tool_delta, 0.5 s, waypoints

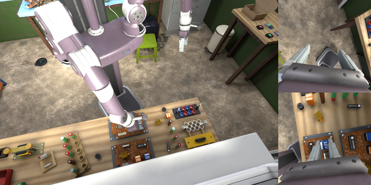R -2 783 248, 42 90 10, 23 0 -97, 27. L 311 680 791, 13 95 -27, -45 -18 -88, 94. Base. Camera 852, -1 86 51, 100 1 0

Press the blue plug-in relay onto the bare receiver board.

R496502512500500500473 L500501499500500500500 B500500500
